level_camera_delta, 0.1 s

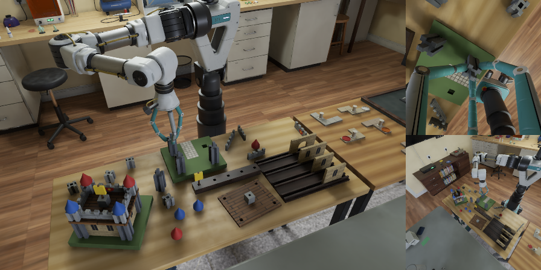R -136 625 790, -1 100 4, -38 -4 93, 25, tips 0 -18 198, 17 8 199, -19 9 199. Base. Camera 720, -2 61 79, 100 4 0

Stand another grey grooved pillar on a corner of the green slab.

R500503501500500500485t500505499i484494495m515495496 B500500500
